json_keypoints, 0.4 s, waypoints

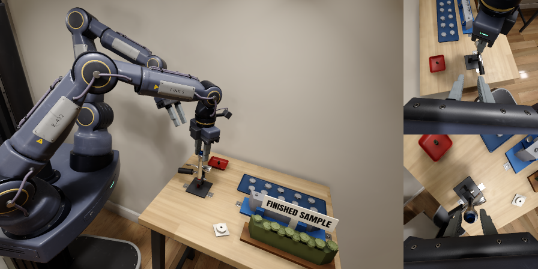R 499 110 170, 0 0 -100, 66 -75 0, 36. L 399 208 239, 50 -30 -81, -51 -86 0, 27. Base. Camera 535 -544 606, -6 88 -48, 99 11 9
{"right": {"points": [498.8, 110.7, 289.5, 480.1, 131.2, 169.5, 517.2, 89.5, 169.5]}, "left": {"points": [339.2, 243.1, 336.3, 387.3, 187.5, 238.6, 411.2, 227.9, 238.6]}, "base": [0.0, 0.0, 0.000]}

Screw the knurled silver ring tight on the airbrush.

{"right": {"points": [498.2, 111.0, 289.5, 470.8, 111.2, 169.4, 526.6, 110.6, 169.6]}, "left": {"points": [339.2, 242.9, 336.3, 387.3, 187.3, 238.6, 411.2, 227.7, 238.6]}}
